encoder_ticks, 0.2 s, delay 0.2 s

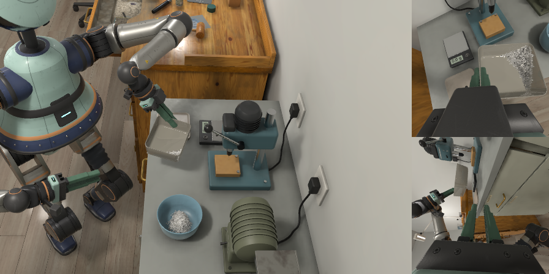R joints 34 64 -51 120 132 -32 -161, 392 -75 55, 21 95 -22, -3 -21 -98, 16. L joints 115 41 -99 124 76 -101 103, 443 212 126, 49 34 -80, 46 -88 -10, 2. Torso joints 258. Camera 1090 -424 1075, -42 52 -74, 73 68 7
2439,2782,1473,3417,3550,1687,218,16,3359,2520,920,3454,2917,895,3221,2,258

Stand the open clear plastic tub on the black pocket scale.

2439,2782,1473,3416,3549,1687,219,16,3354,2788,883,3591,2804,909,3246,0,258
